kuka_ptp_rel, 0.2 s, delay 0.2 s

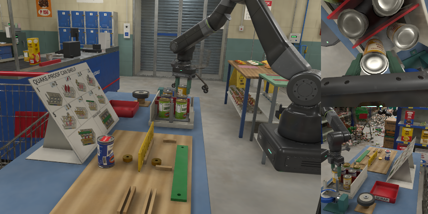R joints 33 47 74 0 59 -95, 497 -366 120, 0 0 -100, 88 -48 0, 52. Torso joints 503. Base. Camera 487 913 419, 9 -95 -29, -99 -11 4

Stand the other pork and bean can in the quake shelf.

PTP_REL {A1 -0.01, A2 0.75, A3 0.31, A4 0.00, A5 -1.06, A6 0.00}
GRIP(41.6)
